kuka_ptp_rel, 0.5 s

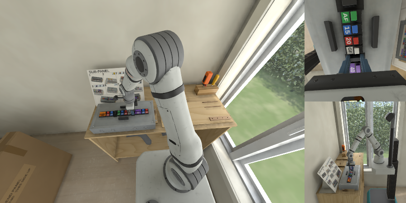R joints -33 25 118 -1 37 124, 444 247 86, 0 -1 -100, 100 0 0, 27. Torso joints 546. Base. Head -5 49. Camera -1 142 694, 65 -6 -75, -9 -100 0

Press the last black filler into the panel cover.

PTP_REL {A1 0.06, A2 -1.07, A3 -0.27, A4 0.16, A5 1.57, A6 -0.24}
GRIP(38.9)
